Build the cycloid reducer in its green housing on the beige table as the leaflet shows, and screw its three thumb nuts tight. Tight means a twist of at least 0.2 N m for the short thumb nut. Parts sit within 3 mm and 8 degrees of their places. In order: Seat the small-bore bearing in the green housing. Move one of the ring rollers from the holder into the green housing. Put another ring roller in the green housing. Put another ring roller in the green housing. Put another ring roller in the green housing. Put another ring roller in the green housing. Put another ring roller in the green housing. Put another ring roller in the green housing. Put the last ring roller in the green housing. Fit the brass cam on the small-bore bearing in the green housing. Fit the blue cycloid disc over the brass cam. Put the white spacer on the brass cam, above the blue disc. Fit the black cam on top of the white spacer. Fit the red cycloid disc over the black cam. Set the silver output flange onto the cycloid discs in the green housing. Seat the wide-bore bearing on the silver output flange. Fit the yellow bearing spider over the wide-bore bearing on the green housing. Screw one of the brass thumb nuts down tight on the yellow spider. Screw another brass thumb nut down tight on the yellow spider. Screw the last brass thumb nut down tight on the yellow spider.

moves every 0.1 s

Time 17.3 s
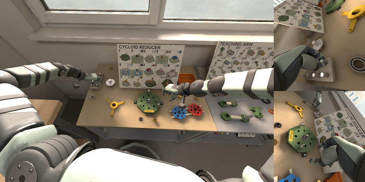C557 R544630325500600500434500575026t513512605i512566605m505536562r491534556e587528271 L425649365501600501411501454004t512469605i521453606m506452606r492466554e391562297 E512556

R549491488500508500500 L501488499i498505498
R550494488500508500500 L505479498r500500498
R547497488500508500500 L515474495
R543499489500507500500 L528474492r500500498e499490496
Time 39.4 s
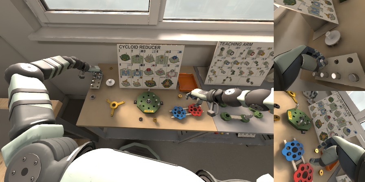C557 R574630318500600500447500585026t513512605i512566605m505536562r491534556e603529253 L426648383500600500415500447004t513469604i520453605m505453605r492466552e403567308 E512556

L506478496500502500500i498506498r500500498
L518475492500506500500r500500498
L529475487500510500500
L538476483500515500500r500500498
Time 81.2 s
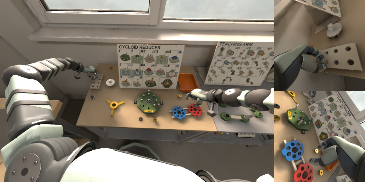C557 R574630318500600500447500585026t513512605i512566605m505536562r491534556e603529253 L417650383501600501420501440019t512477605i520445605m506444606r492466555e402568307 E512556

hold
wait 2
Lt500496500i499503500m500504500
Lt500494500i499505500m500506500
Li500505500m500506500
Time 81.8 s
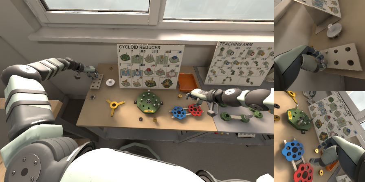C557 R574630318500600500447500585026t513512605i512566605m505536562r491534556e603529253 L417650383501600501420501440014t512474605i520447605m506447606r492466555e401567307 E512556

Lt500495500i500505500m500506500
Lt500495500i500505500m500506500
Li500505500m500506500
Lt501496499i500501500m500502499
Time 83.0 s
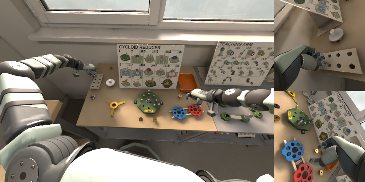C557 R574630318500600500447500585026t513512605i512566605m505536562r491534556e603529253 L419642381501600501420501440002t513468604i520451606m505455605r492466551e400561305 E512556

L535475477500503500500r500500498e493476487
L542479473500504500500e493480487
L545482472500504500500
L545485471499504500500t500489496r500499498
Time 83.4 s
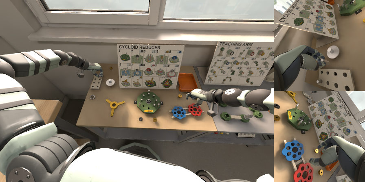C557 R574630318500600500447500585026t513512605i512566605m505536562r491534556e603529253 L436633371501600501417501444002t513468604i520451606m505455605r492466549e397551299 E512556

L545488471499504500500
L546489471500504500500
L545491471500504500500
L546492470500504500500i498510496m500503499r499499500
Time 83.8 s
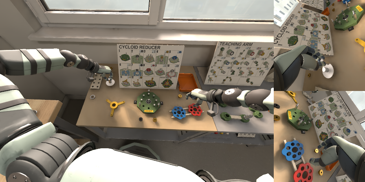C557 R574630318500600500447500585026t513512605i512566605m505536562r491534556e603529253 L454629359500600501414500449002t512468604i520451606m505455605r492465547e398545297 E512556

L546493471500504499500e511492506
L546494471500504499500e514493508
L546496471499504500500e518492511
L546497470500504500500
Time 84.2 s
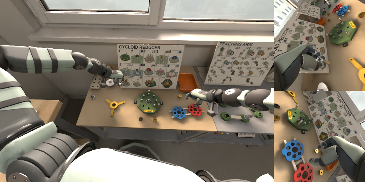C557 R574630318500600500447500585026t513512605i512566605m505536562r491534556e603529253 L474627347500600500411500454002t511468604i520452606m505455605r491464547e404541300 E512556

L546498471500504500500
L546501470500504499500
L546503471500504499500
L545506471500504500500
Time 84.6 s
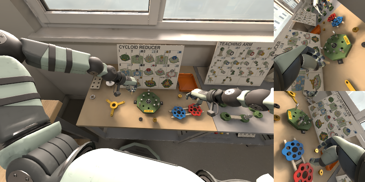C557 R574630318500600500447500585026t513512605i512566605m505536562r491534556e602529253 L493628335501600500409501459002t511468604i520452606m505455605r491464547e416538306 E512556

L545509471500504500500
L542514473500504500500
L539519475500504499500
L531523480500503499500
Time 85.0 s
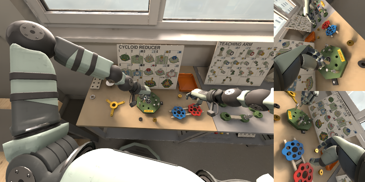C557 R574630318500600500447500585026t513512605i512566605m505536562r491534556e602529253 L511634324500600500406500465002t511468604i520452606m505455605r491464547e434539313 E512556

L520526486500502500500e526521513
L511523492e516521511
L503518496e509515507
L500510498e504509504
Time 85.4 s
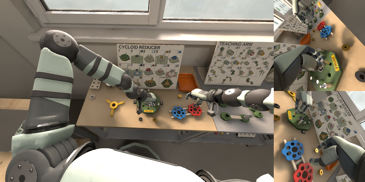C557 R574630318500600500447500585026t513512605i512566605m505536562r491534556e602529253 L517643320500600499406500466002t511468604i520452606m505455605r491464547e443546317 E512556

Lt503489496m500503499
hold
hold
hold
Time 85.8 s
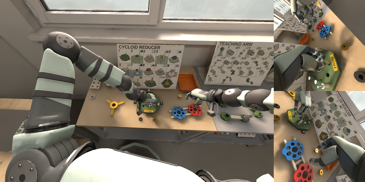C557 R574630318500600500447500585026t513512605i512566605m505536562r491534556e602529253 L517644319500600499406500466002t512469604i520452606m505455605r491464547e443547318 E512556

L499500500
L498500500
L498500500
hold
hold
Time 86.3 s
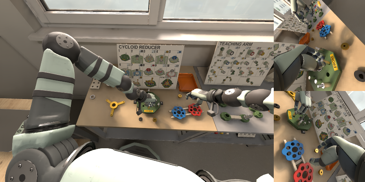C557 R574630318500600500447500585026t513512605i512566605m505536562r491534556e602529253 L517645320500600499406500466002t512469604i520452606m505455605r491464547e443547318 E512556

hold
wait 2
L498500499502500497500
L497502499504500493500
L496503498504500492500
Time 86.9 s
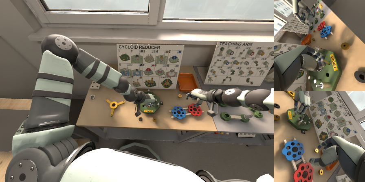C557 R574630318500600500447500585026t513512605i512566605m505536562r491534556e602529253 L517645320506600503406507466002t512469604i520452606m505455605r491464547e440549318 E512556

L497502499503500495500
L499502499
L500502500
L500502499
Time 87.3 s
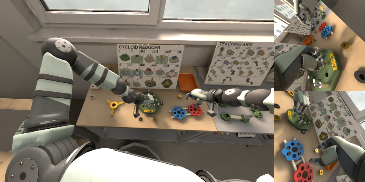C557 R574630318500600500447500585026t513512605i512566605m505536562r491534556e602529253 L517646320509599505406510467002t512469604i520452606m505455605r491464547e438552319 E512556

L499503499
L499504499
L499504499
L499503499
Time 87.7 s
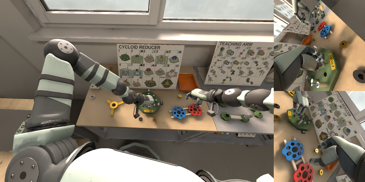C557 R574630318500600500447500585026t513512605i512566605m505536562r491534556e602529253 L517648320509599505406510467002t512469604i520452606m505455605r491464547e438553319 E512556

hold
hold
Lt501491497i498507497m500501499
Lt500497499i499503499m500501500
Lt500501500i500499500m500499500
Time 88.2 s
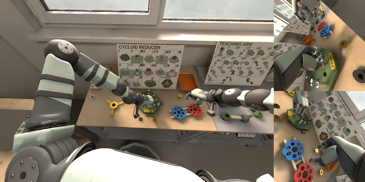C557 R574630318500600500447500585026t513512605i512566605m505536562r491534556e602529253 L517648320509599505406510467003t512469604i520451606m505455606r491464547e438553319 E512556

hold
Lt500501500i500499500m500499500
Lt500501500m500499500
Lt500503500i500498500m500496500
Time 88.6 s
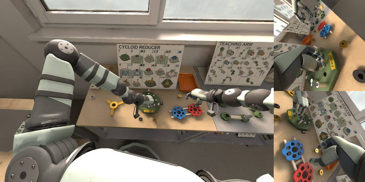C557 R574630318500600500447500585026t513512605i512566605m505536562r491534556e602529253 L516648320509599505406510467007t512471604i520449606m505454605r491464547e438553319 E512556

Lt500506500i500494500m500490500r500501502
Lt501506500i500494499m500490500r501502505
Lt501504500i500497500m500494500r501502506
hold
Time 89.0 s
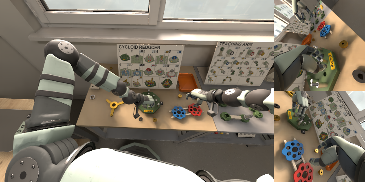C557 R574630318500600500447500585026t513512605i512566605m505536562r491534556e602529253 L516648320509599505406510467020t513476604i520444605m505444605r492466552e438553319 E512556

Li500501500r500500504
L500498500
L500491500m500501500
L498483500
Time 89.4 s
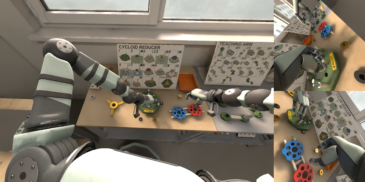C557 R574630318500600500447500585026t513512605i512566605m505536562r491534556e602529253 L517646320509599505406510467019t513477604i520445605m505445605r492466555e438552319 E512556

L492476504500499500500
L484473510499497500500
L472476519499494501500
L462482526499492501500
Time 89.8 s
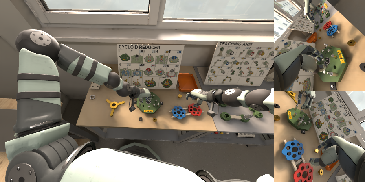C557 R574630318500600500447500585026t513512605i512566605m505536562r491534556e602529253 L508636326508600504408509461019t513477604i520445605m505445605r492466555e430544315 E512556

L456489530500491501500e459497485
L455493531500491501500e461502485
L456497531499492501500e466504486
L455499531499492501500
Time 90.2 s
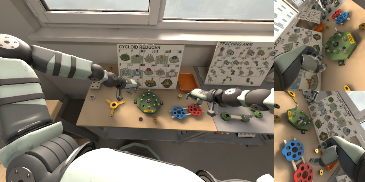C557 R574630318500600500447500585026t513512605i512566605m505536562r491534556e603529253 L490634340506600504414508450019t513477604i520445605m505445605r492466555e414543308 E512556

L456500530499492501500
L456501530499491501500
L456502531500491502500
L456503531500491502500
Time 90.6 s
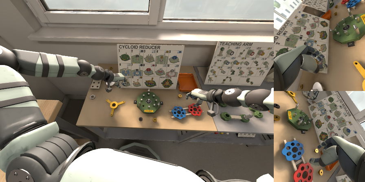C557 R574630318500600500447500585026t513512605i512566605m505536562r491534556e603529253 L471634353504600504421506439019t513477604i520445605m505445605r492466555e404546303 E512556

L456504531499492501500
L456505531499492501500
L456506530499491501500e492512499
L456506531500491501500
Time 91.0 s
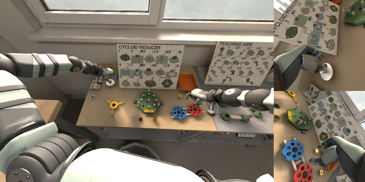C557 R574630318500600500447500585026t513512605i512566605m505536562r491534556e603529253 L453637366503600503429504430019t513477604i520445605m505445605r492466555e400549301 E512556

L456506530500491501500
L456506531499492501500
L457508530499492501500
L457508530499491501500
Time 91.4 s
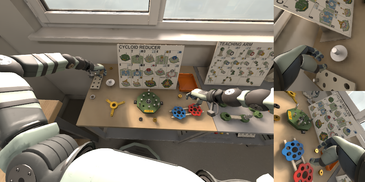C557 R574630318500600500447500585026t513512605i512566605m505536562r491534556e603529253 L434641380501600501438502422019t513477604i520445605m505445605r492466555e400554303 E512556

L459508529500492501500
L462509527500493501500
L469509521500495501500
L477510516
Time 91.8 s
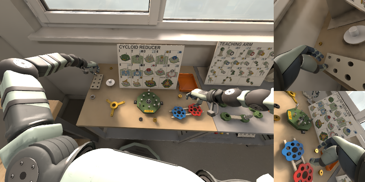C557 R574630318500600500447500585026t513512605i512566605m505536562r491534556e603529253 L419645390500600500445500416019t513477604i520445605m505445605r492466555e403561307 E512556

L488513509
L495515502
L500509499
hold
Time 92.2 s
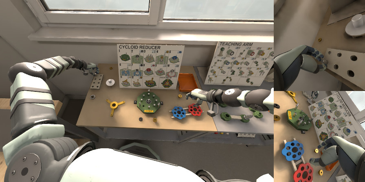C557 R574630318500600500447500585026t513512605i512566605m505536562r491534556e603529253 L417650392500600500445501416019t513477604i520445605m505445605r492466555e405567310 E512556

L501499499
hold
Lt500499500i500502500m500502500
Lt500495500i500505500m500505500
Lm500505500
Lt500495500i500505500m500505500
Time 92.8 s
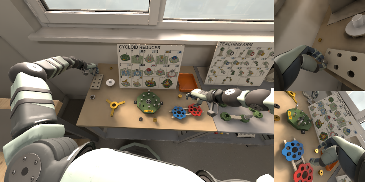C557 R574630318500600500447500585026t513512605i512566605m505536562r491534556e603529253 L417650392500600501445501416012t513473604i520449605m505449605r492466555e405567310 E512556

Lt500496500i500505500m500505500
Lt500496500i500505500m500505500
Lt500501500i499501500m500505500
Lt500498499i499502499m500501499
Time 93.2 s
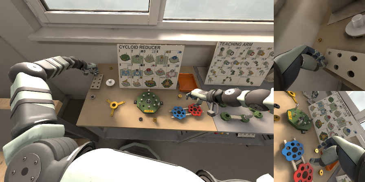C557 R574630318500600500447500585026t513512605i512566605m505536562r491534556e603529253 L417650392500600501445501416006t512472605i521452606m505454606r492466555e405567310 E512556

Lt501493498i499504499m500501499r500500499
Lt501488496i499506498m500502498r500500497
L500497499t501490497i499505498
L500490499
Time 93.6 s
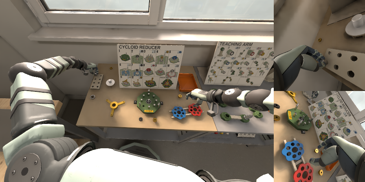C557 R574630318500600500447500585026t513512605i512566605m505536562r491534556e603529253 L417650392500600501445501416004t512470604i520452606m505454605r492466553e405567310 E512556

L502482498i499506498m500503499r500500498
L511476491r500500498
L521473483500501500500r500500498
L531472476500502500500i498506498r500500498e489474485
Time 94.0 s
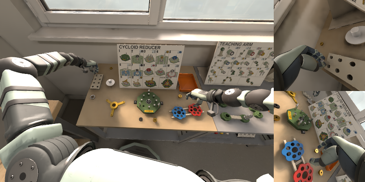C557 R574630318500600500447500585026t513512605i512566605m505536562r491534556e603529253 L422641389500600501445501417004t512470604i521452606m505455605r492466551e403558306 E512556

L537474471500503500500t502490497i498507498m500504498r500500498e490476484
L541475469500504500500t502489497r500500498
L542478469499503500500r500499498
L543479468499503500500i498507497
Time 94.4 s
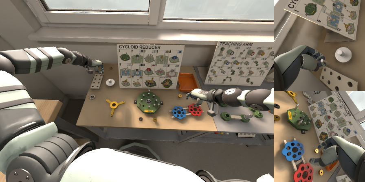C557 R574630318500600500447500585026t513512605i512566605m505536562r491534556e603529253 L438631377500600501441501419003t512469604i521452606m506455605r492466548e399548300 E512556

L543481468499504500500
L543482468500504500500
L543484468500503500500r500499499
L544486467500503500500e508488500
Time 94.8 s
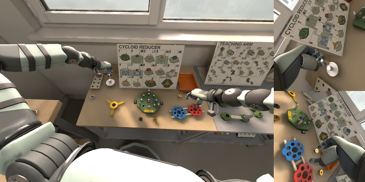C557 R574630318500600500447500585026t513512605i512566605m505536562r491534556e603529253 L456623364500600501437501422003t512469604i521452606m506455605r492465547e401541297 E512556

L544487467500503500500
L544489466499504499500
L544491467499504499500
L544495467500503500500
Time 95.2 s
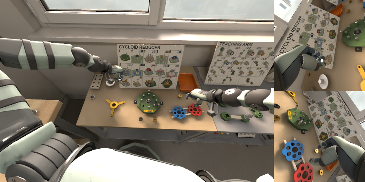C557 R574630318500600500447500585026t513512605i512566605m505536562r491534556e603529253 L474619350501600500433500426003t512469604i521452606m506455605r492464547e407535298 E512556

L544498467500503500500
L545502466500504500500
L544507467500504500500
L542515468500503500500
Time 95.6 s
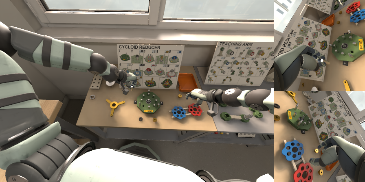C557 R574630318500600500447500585026t513512605i512566605m505536562r491534556e602529253 L493620336500600500430500429003t512469604i521452606m506455605r492464547e422529303 E512556

L539522470500503499500
L531531476500503499500e540516522
L523538481500503500500e534525523
L514538488500503500500
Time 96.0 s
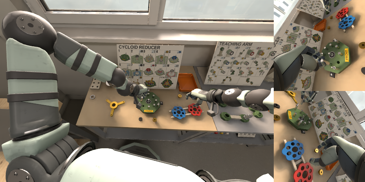C557 R574630319500600500447500585026t513512605i512566605m505536562r491534556e602529253 L506633325500600500427500432003t512469604i521452606m506455605r492464547e439534311 E512556

L507533493
L501523497
L500515498
L499507499
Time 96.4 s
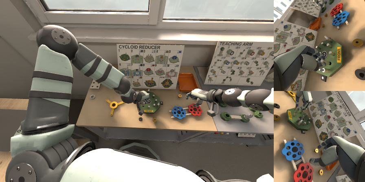C557 R574630318500600500447500585026t513512605i512566605m505536562r491534556e602529253 L509644324500600500426500433003t512469604i521452606m506455605r492464547e444542316 E512556

L499502499
hold
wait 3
Lt503489496i498508497
hold
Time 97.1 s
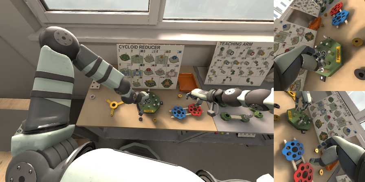C557 R574630318500600500447500585026t513512605i512566605m505536562r491534556e602529253 L509645324500600500426500433003t513469604i521452606m506455605r492464547e444543316 E512556

hold
L499500500501500498500
L497502499503500495500
L496504499503500494500
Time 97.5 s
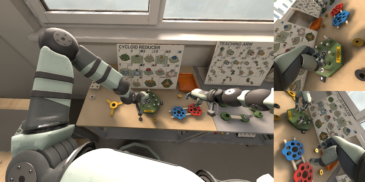C557 R574630318500600500447500585026t513512605i512566605m505536562r491534556e602529253 L508645324503600502426503433003t513469604i521452606m506455605r492464547e442544317 E512556

L498503499
L499502499
L500501499
L500502499
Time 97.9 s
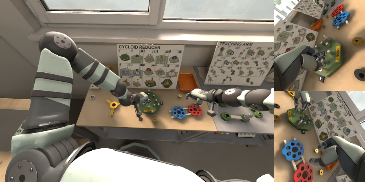C557 R574630318500600500447500585026t513512605i512566605m505536562r491534556e602529253 L508646324506600503426507433003t513469604i521452606m506455605r492464547e440547317 E512556

L499503500
L499504500
L499504499
L499503499
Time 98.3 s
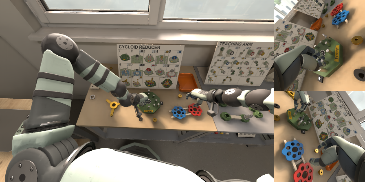C557 R574630318500600500447500585026t513512605i512566605m505536562r491534556e602529253 L508648324506600503426507433003t513469604i521452606m506455605r492464547e441548318 E512556

hold
hold
L500500499
hold
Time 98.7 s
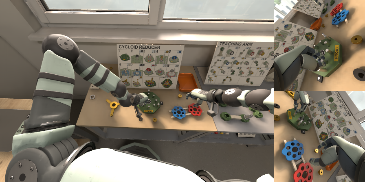C557 R574630318500600500447500585026t513512605i512566605m505536562r491534556e602529253 L508648324506600503426507433003t513469604i521452606m506455605r492464547e441549318 E512556

Lt501495498i499504498m500502499
Lt500499500i500500501m500500501
Lt500501500i500499500m500499500
Lm500499500
